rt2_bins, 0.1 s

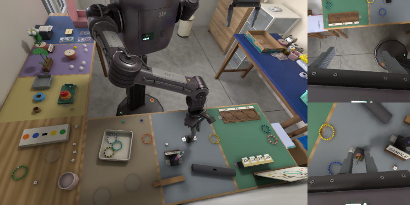R 581 34 118, 39 8 -92, 20 -98 0, 26. L 285 422 456, 41 -14 -90, -48 -88 -8, 110. Base. Camera 705 -348 794, -46 33 -82, 48 87 8

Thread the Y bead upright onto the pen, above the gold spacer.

0 118 125 129 128 128 128 195 128 128 128 128 128 128 0 128 128 128
